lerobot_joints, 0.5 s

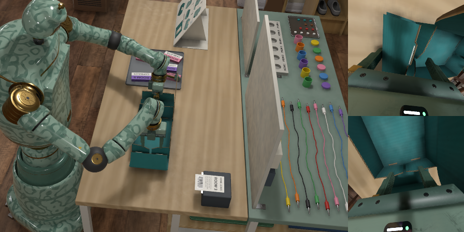R joints 65 18 -56 88 105 -135 14, 522 -103 86, 1 0 -100, 100 0 1, 63. L joints 56 36 -51 91 104 -104 73, 518 167 55, 0 -35 -94, -1 -94 35, 110. Torso joints 288. Base. Camera 611 -1272 1476, 0 70 -72, 100 7 6
{"right_j1.pos": 64.7, "right_j2.pos": 18.3, "right_j3.pos": -56.3, "right_j4.pos": 87.9, "right_j5.pos": 104.8, "right_j6.pos": -135.2, "right_j7.pos": 14.4, "right_grip.pos": 57, "left_j1.pos": 56.1, "left_j2.pos": 36.0, "left_j3.pos": -50.7, "left_j4.pos": 91.5, "left_j5.pos": 103.9, "left_j6.pos": -103.8, "left_j7.pos": 73.2, "left_grip.pos": 100, "t1.pos": 288.2, "forward.pos": 0.0, "left.pos": 0.0, "turn_left.pos": 0.0}

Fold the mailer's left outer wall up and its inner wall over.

{"right_j1.pos": 63.9, "right_j2.pos": 17.9, "right_j3.pos": -56.0, "right_j4.pos": 86.9, "right_j5.pos": 103.6, "right_j6.pos": -134.6, "right_j7.pos": 13.1, "right_grip.pos": 57, "left_j1.pos": 59.3, "left_j2.pos": 33.7, "left_j3.pos": -50.6, "left_j4.pos": 93.4, "left_j5.pos": 107.8, "left_j6.pos": -103.8, "left_j7.pos": 77.7, "left_grip.pos": 100, "t1.pos": 287.7, "forward.pos": 0.2, "left.pos": 0.0, "turn_left.pos": 0.0}
